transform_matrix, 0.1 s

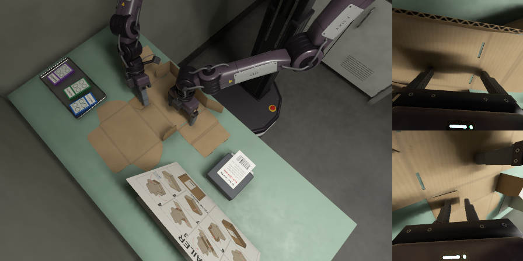R 596 -137 31, 28 44 -85, 4 88 47, 30. L 521 -2 16, 18 0 -98, -1 100 0, 109. Base. Camera 760 314 902, -24 -24 -94, -72 70 1
right matrix: -0.959 0.042 0.282 0.596 0.168 0.882 0.441 -0.137 -0.230 0.470 -0.852 0.031; gripper: 0.030
left matrix: -0.983 -0.006 0.185 0.521 -0.006 1.000 0.002 -0.002 -0.185 0.001 -0.983 0.016; gripper: 0.109
base: 0.000 0.000 0.000

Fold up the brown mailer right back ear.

right matrix: -0.959 0.042 0.281 0.598 0.164 0.890 0.425 -0.136 -0.233 0.453 -0.861 0.034
left matrix: -0.985 0.004 0.171 0.516 0.007 1.000 0.019 -0.001 -0.171 0.020 -0.985 -0.003; gripper: 0.110
